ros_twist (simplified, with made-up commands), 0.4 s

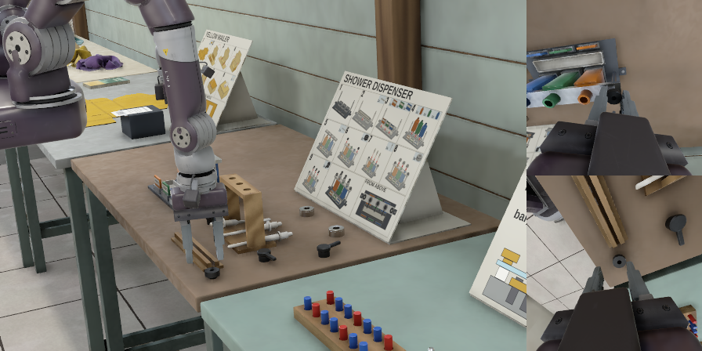R 261 -448 50, 0 0 -100, 97 -25 0, 44. L 414 165 140, 0 0 -100, 31 95 0, 26. Base. Camera -171 -1864 615, 35 89 -28, 92 -39 -7

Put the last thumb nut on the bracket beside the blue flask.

right_twist: {linear: {x: 0.005, y: 0.001, z: -0.003}, angular: {x: -0.02, y: 0.01, z: 0.07}}
right_gripper: {position: 0.044}
left_twist: {linear: {x: 0.000, y: 0.000, z: 0.000}, angular: {x: 0.00, y: 0.00, z: 0.00}}
left_gripper: {position: 0.000}
cmd_vel: {linear: {x: 0.000, y: 0.000}, angular: {z: 0.000}}
